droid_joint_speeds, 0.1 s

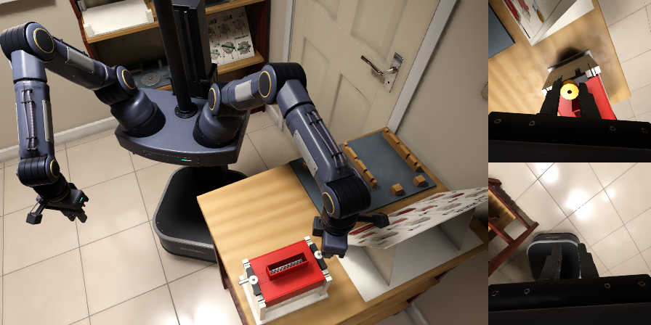R joints -17 37 -8 91 -18 57 18, 504 -149 111, 0 0 -100, 5 -100 0, 24. L joints 29 36 -3 50 -15 84 61, 501 546 198, 0 0 -100, 100 4 0, 25. Torso joints 498. Base. Camera 875 444 969, -60 -15 -79, -21 98 -3

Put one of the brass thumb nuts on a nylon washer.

[0.00, 0.00, 0.00, 0.00, 0.00, 0.00, 0.00, 0.79, 0.00, 0.02, 0.00, 0.01, 0.00, -0.03, 0.01, 1.00, 0.000, 0.000, 0.000, 0.00]
